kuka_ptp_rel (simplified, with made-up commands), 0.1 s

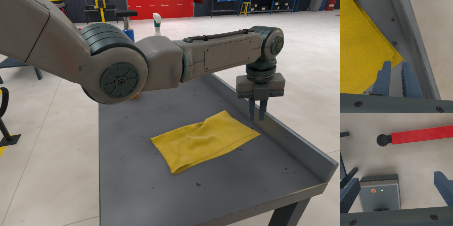R joints 48 0 68 0 -115 0, 725 -239 1084, 0 0 -100, 0 -100 0, 110. L joints 46 19 44 15 -82 50, 749 462 944, 15 0 -99, 88 -45 14, 16. Torso joints 920. Camera 369 53 1260, 24 82 -52, 96 -29 -1

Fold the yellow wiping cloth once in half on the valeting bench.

R: PTP_REL {A1 0.03, A2 -0.01, A3 -0.07, A4 -0.01, A5 0.03, A6 0.00}
L: PTP_REL {A1 1.05, A2 -0.21, A3 0.25, A4 -0.30, A5 -1.09, A6 0.19}
L: GRIP(50.7)
